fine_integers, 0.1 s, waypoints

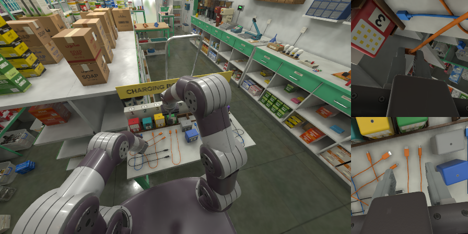R 506 -135 228, 33 -8 -94, -7 -100 7, 50. L 511 146 78, 72 36 -60, -64 68 -36, 16. Base. Camera 17 -23 772, 64 -19 -74, -29 -96 0
50572,-13457,22775,30205,-827,5139,4953,51138,14645,7810,-9902,19790,-37,1594,0,0,0

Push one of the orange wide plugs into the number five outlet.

51396,-14092,19797,27311,5723,3428,4953,51031,18956,9510,-17718,16108,-545,0,-16,-8,-2
